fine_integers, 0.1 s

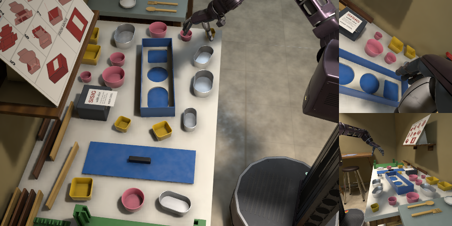R 543 -74 291, 0 0 -100, 100 0 0, 81, tips 13 -10 103, 18 89 104, 3 90 105, -11 90 102, -24 88 86. Base. Camera 276 943 1196, 21 -57 -79, -94 -35 0
54311,-7369,29060,-22193,-22190,-5,8060,1252,-1035,10329,1775,8898,10427,330,8962,10528,-1056,8990,10218,-2367,8784,8576,0,0,0

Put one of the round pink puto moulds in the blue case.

54369,-7381,27106,-22208,-22204,-2,8060,1252,-1034,10329,1776,8898,10428,329,8961,10529,-1056,8989,10218,-2367,8783,8577,0,0,0
